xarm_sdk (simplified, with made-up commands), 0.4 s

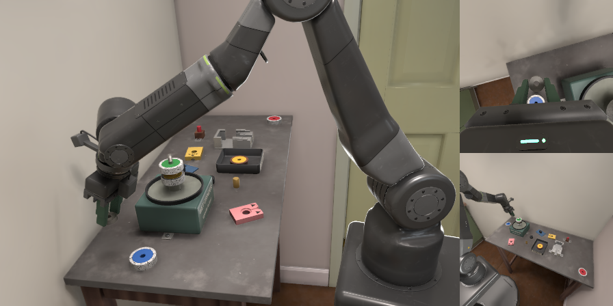R 628 183 1002, 35 0 -94, 1 -100 0, 32. Base. Camera 118 685 1447, 36 -82 -44, -93 -37 -7
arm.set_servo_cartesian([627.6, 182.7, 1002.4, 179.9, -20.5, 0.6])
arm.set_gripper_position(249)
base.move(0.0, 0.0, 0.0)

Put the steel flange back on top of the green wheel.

arm.set_servo_cartesian([600.7, 113.3, 1076.4, 179.7, -20.0, 1.4])
arm.set_gripper_position(172)
